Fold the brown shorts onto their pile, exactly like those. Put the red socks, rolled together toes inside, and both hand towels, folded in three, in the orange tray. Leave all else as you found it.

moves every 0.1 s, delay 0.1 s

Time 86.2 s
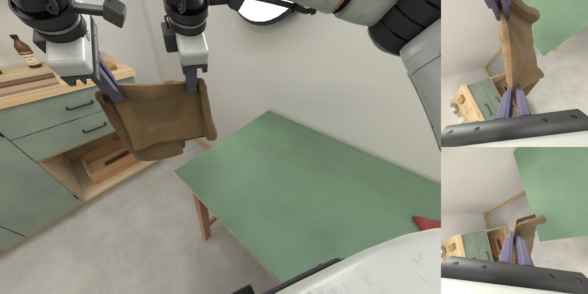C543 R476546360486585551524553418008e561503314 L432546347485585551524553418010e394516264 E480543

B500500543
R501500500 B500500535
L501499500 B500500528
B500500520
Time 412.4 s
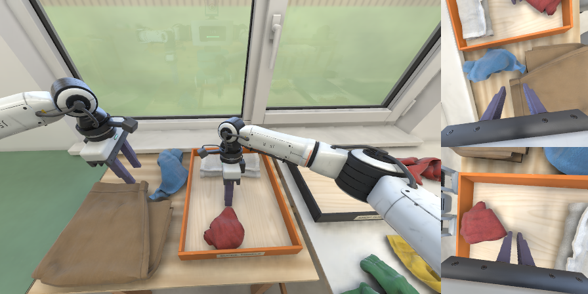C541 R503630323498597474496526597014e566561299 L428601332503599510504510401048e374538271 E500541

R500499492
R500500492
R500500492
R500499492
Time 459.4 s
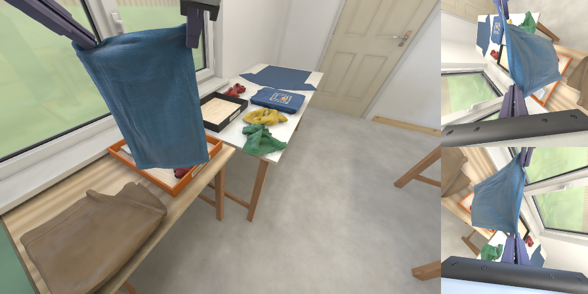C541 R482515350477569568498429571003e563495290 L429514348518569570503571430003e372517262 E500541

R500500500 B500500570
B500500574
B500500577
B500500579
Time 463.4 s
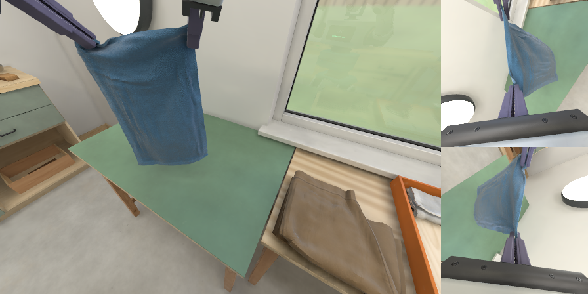C541 R482515350476569568497429571003e566496289 L430514348518569570503571430003e373518265 E500541

hold
hold
hold
hold
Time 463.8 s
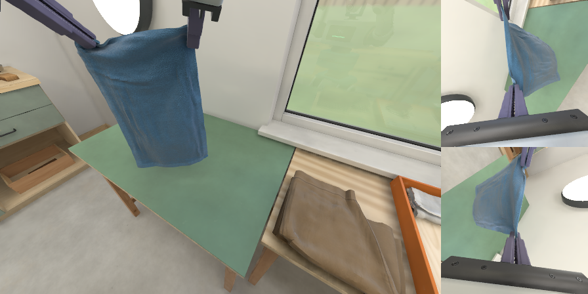C541 R482515350476569568497429571003e566496289 L430514348518569570503571430003e373518265 E500541

hold
hold
hold
hold
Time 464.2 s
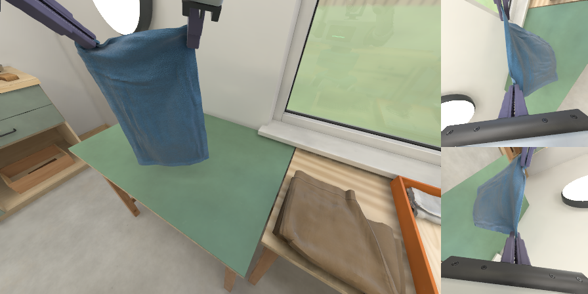C541 R482515350476569568497429571003e566496289 L430514348518569570503571430003e373518265 E500541

hold
hold
hold
hold
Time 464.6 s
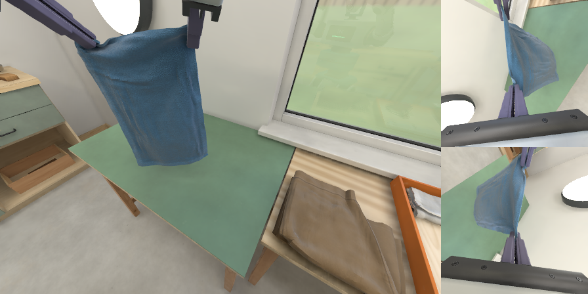C541 R482515350476569568497429571003e566496289 L430514348518569570503571430003e373518265 E500541

hold
hold
hold
hold
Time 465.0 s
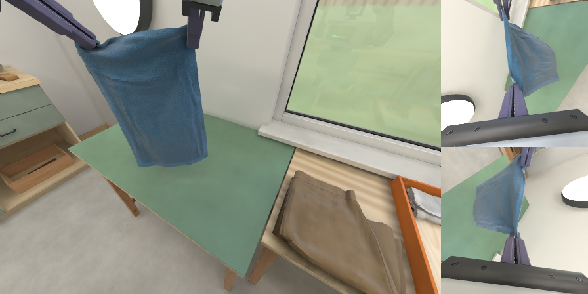C541 R482515350476569568497429571003e566496289 L430514348518569570503571430003e373518265 E500541

hold
hold
hold
R504501503 L503502503500500500500
R507503507 L507503507500501499500
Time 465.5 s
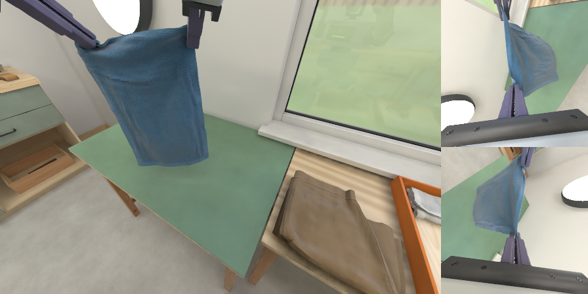C541 R482515350476569568497429571003e566496289 L430514348519569570503571430003e373518266 E500541

R511506511 L511505512
R514507514500501500500 L513507515500501499500
R518509517 L517509518500502499500
R520510519 L519510521501502498500
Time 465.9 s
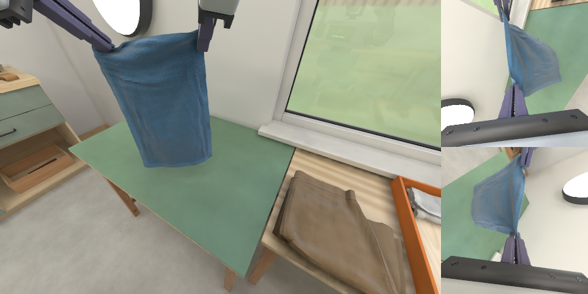C541 R487517356477569568498430571003e569498289 L435517354521569569503571429003e376518269 E500541

R522511521 L521511522501502498500
R521510521 L521511522500502498500
R521510521500501499500 L520510522500502498500
R521510521 L520511522500502498500
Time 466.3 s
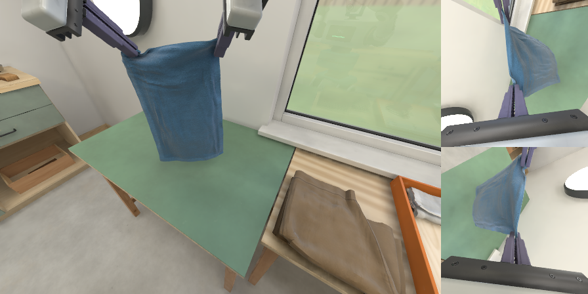C541 R498523366477569568498430571003e576504291 L446522365526568568502570429003e382519277 E500541

R521510520 L521511522501502498500
R522511520 L521510521501502499500
R521511521500501500500 L521510521500502499500
R521510521 L520511522500502498500
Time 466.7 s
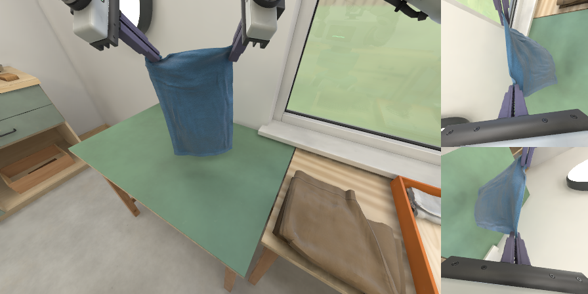C541 R507528375478570568499430571003e581508292 L455527374530568567501570429003e389521284 E500541

R521510520 L520511522501502498500
R521511520 L521510522501502498500
R521510521501501500500 L521510522500502498500
R521510520 L520510521500501498500
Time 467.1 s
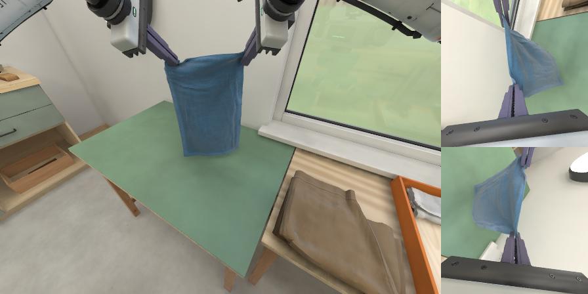C541 R516532385479569569500430571003e584512293 L465532384534567566500570429003e397522290 E500541

R518508518 L518510518501501498500
R515507515 L515507515501501499500
R511505511 L510505512500501499500
R509504507 L507504509500501499500
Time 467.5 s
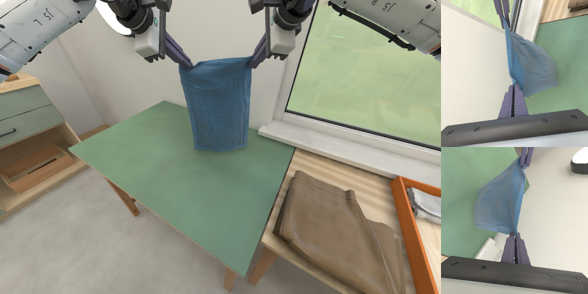C541 R523535391479569569500429571003e585515293 L471535391537566566500571429003e403524293 E500541

R505502503 L504502504
R501500501 L501500501
hold
hold
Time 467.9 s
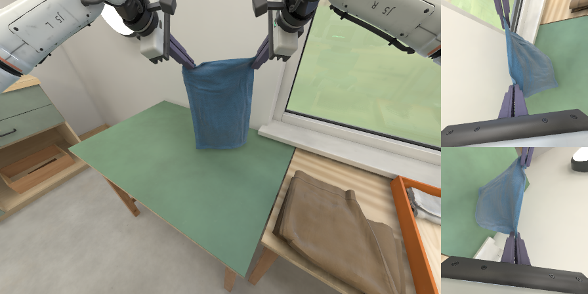C541 R524536392479569569500429571003e585516293 L472536392538565565500571429003e405524295 E500541

hold
hold
hold
R499499500 L499499500
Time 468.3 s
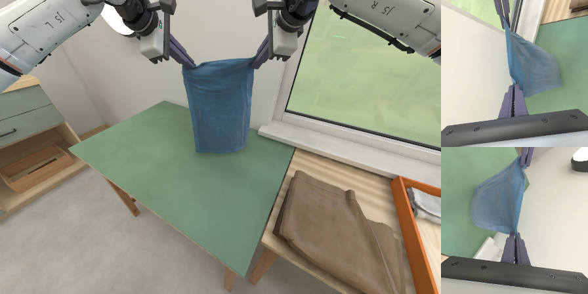C541 R524536392479569569500429571003e585516293 L472536392538565565500571429003e405524295 E500541

hold
hold
hold
hold
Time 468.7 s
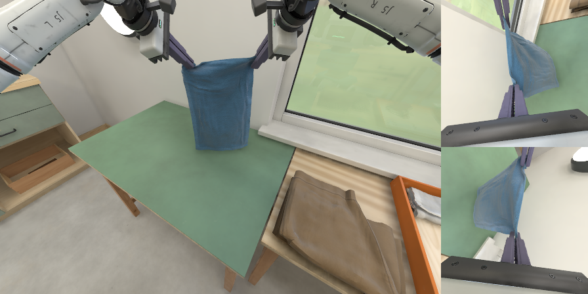C541 R524536392479569569500429571003e585516293 L472536392538565565500571429003e405524295 E500541

hold
hold
hold
R501505497 L500505497
